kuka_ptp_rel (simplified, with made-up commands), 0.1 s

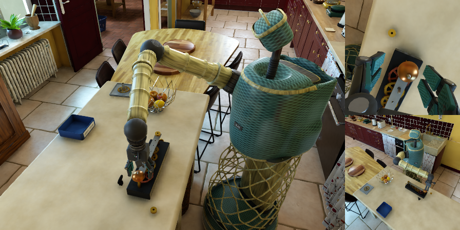R joints 119 18 64 89 119 75 8, 772 48 191, 0 1 -100, 80 -60 0, 76. Torso joints 643. Base. Camera 990 737 1037, -38 -70 -61, -88 48 0

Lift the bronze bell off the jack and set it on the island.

PTP_REL {A1 0.28, A2 0.73, A3 -0.30, A4 0.01, A5 0.27, A6 0.22, A7 0.92}
